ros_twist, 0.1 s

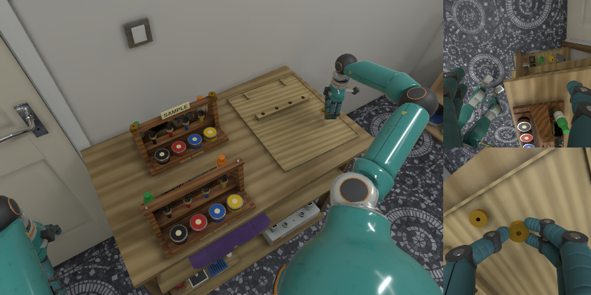R 243 -721 55, -2 2 -100, -52 85 3, 17, tips 0 -17 145, 12 17 146, -12 16 146. L 645 238 225, -1 0 -100, 74 -67 0, 126, tips 0 75 145, 12 -74 147, -12 -74 147. Base. Camera 198 233 924, 31 -53 -79, -87 -49 -1

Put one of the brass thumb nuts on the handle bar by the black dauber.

right_twist: {linear: {x: 0.150, y: 0.207, z: 0.061}, angular: {x: -0.01, y: 0.00, z: 1.10}}
right_gripper: {position: 0.002}
right_thumb: {thumb_x: 0.000, thumb_y: 0.000, thumb_z: 0.000}
right_index: {index_x: 0.000, index_y: 0.000, index_z: 0.000}
right_middle: {middle_x: 0.000, middle_y: 0.000, middle_z: 0.000}
left_twist: {linear: {x: 0.000, y: 0.000, z: 0.000}, angular: {x: 0.00, y: 0.00, z: 0.00}}
left_gripper: {position: 0.126}
left_thumb: {thumb_x: 0.000, thumb_y: 0.000, thumb_z: 0.000}
left_index: {index_x: 0.000, index_y: 0.000, index_z: 0.000}
left_middle: {middle_x: 0.000, middle_y: 0.000, middle_z: 0.000}
cmd_vel: {linear: {x: 0.000, y: 0.000}, angular: {z: 0.00}}
